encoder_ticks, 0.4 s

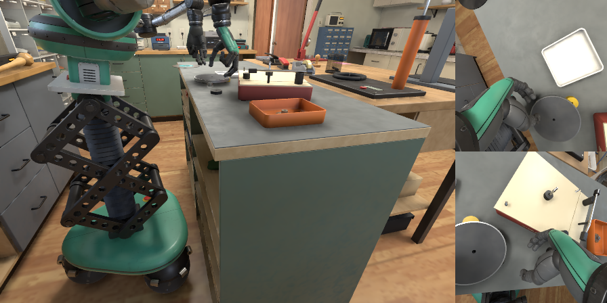R joints 113 43 -100 118 91 -88 111, 409 -80 936, -39 28 -88, 71 -52 -48, 51, tips 15 14 124, 24 79 126, 7 80 125, -10 40 66, -22 39 60. L joints 77 57 -60 122 88 -101 154, 421 133 948, 1 -67 -74, 2 -74 67, 32, tips 15 -23 124, 24 -70 125, 6 -70 125, -10 -40 66, -21 -39 60. Torso joints 215. Base. Camera 72 -900 1057, 37 80 -47, 91 -41 1
3335,2538,911,3393,3086,1048,3306,51,15,14,124,24,79,126,7,80,125,-10,40,66,-22,39,60,2929,2692,1361,3437,3053,896,3800,32,15,-23,124,24,-70,125,6,-70,125,-10,-40,66,-21,-39,60,215,0,0,2048

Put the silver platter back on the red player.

3321,2527,927,3351,3170,1057,3621,51,15,13,124,24,80,126,7,80,125,-10,40,66,-21,39,59,2930,2692,1361,3437,3054,895,3799,32,15,-23,124,24,-70,126,6,-70,125,-10,-40,66,-21,-39,60,215,0,0,2048
